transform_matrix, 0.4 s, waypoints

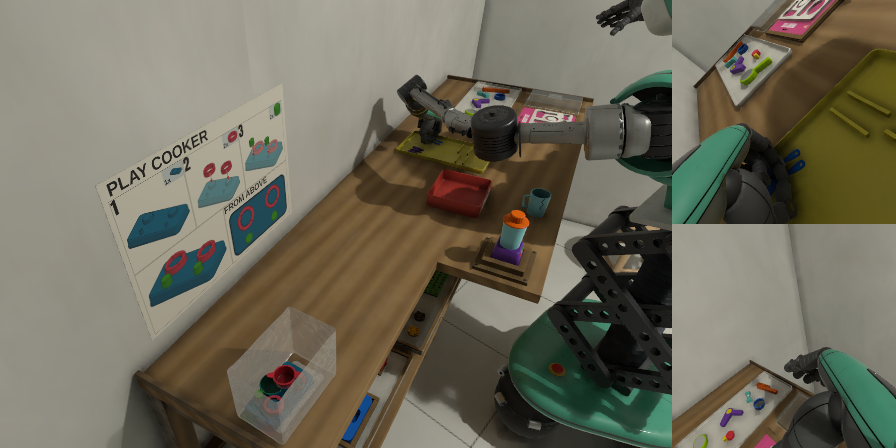R 430 -343 306, 60 48 -64, 69 -72 10, 96, tips 15 -12 123, 21 106 124, 4 106 125, -13 107 122, -28 104 102. L 648 146 1, 0 0 -100, -14 99 0, 0, tips 17 -39 106, 20 -50 107, 6 -44 68, -10 -41 61, -21 -40 55. Base. Camera -139 1204 650, 61 -52 -60, -66 -76 0
right matrix: 0.416 0.687 0.596 0.430 0.499 -0.720 0.483 -0.343 0.761 0.096 -0.642 0.306; gripper: 0.096; thumb: 0.015 -0.012 0.123; index: 0.021 0.106 0.124; middle: 0.004 0.106 0.125; ring: -0.013 0.107 0.122; little: -0.028 0.104 0.102
left matrix: -0.991 -0.135 -0.004 0.648 -0.135 0.991 -0.003 0.146 0.004 -0.002 -1.000 0.001; gripper: 0.000; thumb: 0.017 -0.039 0.106; index: 0.020 -0.050 0.107; middle: 0.006 -0.044 0.068; ring: -0.010 -0.041 0.061; little: -0.021 -0.040 0.055
base: 0.000 0.000 0.000

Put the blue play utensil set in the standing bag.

right matrix: 0.415 0.688 0.595 0.430 0.499 -0.720 0.483 -0.342 0.761 0.096 -0.642 0.306
left matrix: -0.991 -0.136 -0.004 0.617 -0.136 0.991 -0.002 0.162 0.005 -0.001 -1.000 0.000; thumb: 0.017 -0.040 0.105; index: 0.019 -0.049 0.107
